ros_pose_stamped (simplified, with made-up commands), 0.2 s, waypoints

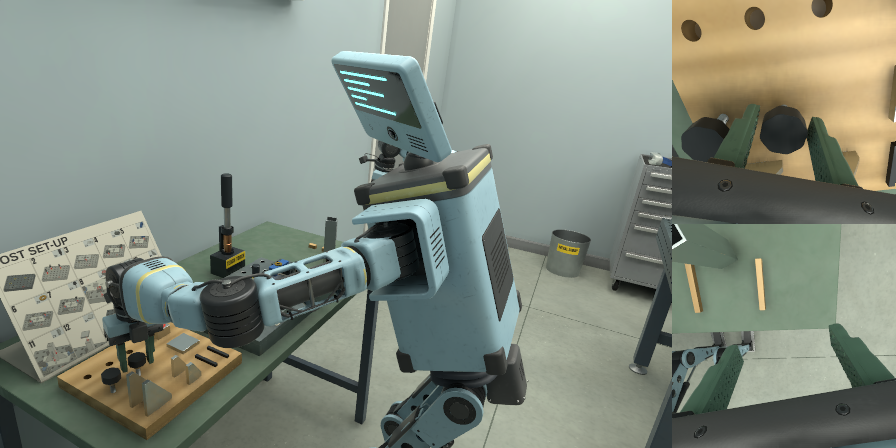R 346 -436 208, 14 2 -99, 14 -99 0, 81. L 530 485 36, 0 0 -100, -42 -91 -1, 45. Base. Camera -217 1086 719, 40 -85 -35, -89 -45 6
right_pose: {position: {x: 0.3457, y: -0.4357, z: 0.2076}, orientation: {x: -0.995, y: -0.072, z: -0.069, w: 0.004}}
right_gripper: {position: 0.0809}
left_pose: {position: {x: 0.5302, y: 0.4849, z: 0.0362}, orientation: {x: -0.976, y: 0.216, z: -0.001, w: 0.002}}
left_gripper: {position: 0.0451}
base: {forward: 0.0000, left: 0.0000, turn_left: 0.000}

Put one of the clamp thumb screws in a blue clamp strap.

right_pose: {position: {x: 0.3457, y: -0.4358, z: 0.2075}, orientation: {x: -0.995, y: -0.072, z: -0.069, w: 0.004}}
left_gripper: {position: 0.0051}
